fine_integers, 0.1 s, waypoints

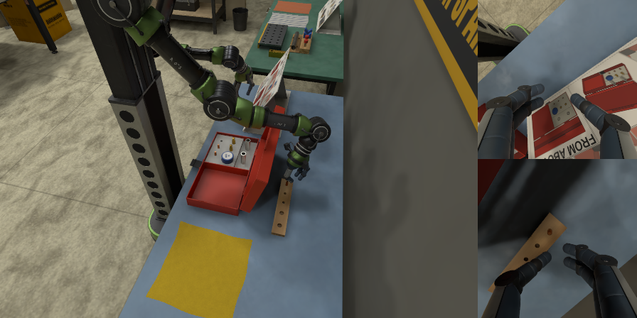R 592 -184 88, 4 5 -100, 72 69 7, 17, tips 0 -18 146, 12 17 147, -12 16 147. L 286 286 118, 0 0 -100, 71 71 0, 40, tips 0 29 145, 12 -28 147, -12 -28 147. Base. Camera 523 -903 947, -15 66 -74, 98 21 0
59171,-18373,8776,12160,28719,988,1707,0,-1764,14577,1151,1690,14713,-1152,1615,14671,28557,28605,11761,12033,29001,-33,3957,0,2877,14538,1152,-2795,14662,-1151,-2785,14672,0,0,0

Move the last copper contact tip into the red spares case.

57067,-17529,6317,14130,27930,1188,1730,0,-1834,14572,1151,1700,14709,-1152,1538,14656,28566,28541,11808,12056,28981,-27,3974,0,2889,14539,1152,-2759,14697,-1151,-2822,14680,1,0,14
